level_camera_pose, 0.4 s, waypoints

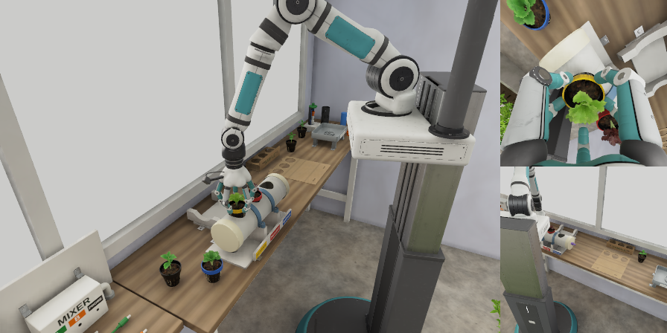R -63 601 926, 0 100 0, 51 0 86, 64, tips 0 -40 146, 38 -12 146, 23 32 147, -24 32 147, -38 -12 146. Base. Camera 785, -1 44 90, 100 3 0
R484650481500600500551500586064t500500500i500500500m500500500r500500500l500500500 B500500500

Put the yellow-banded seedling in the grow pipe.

R484654481500600500551500586049t500506498i491503498m494493498r505492498l510503497
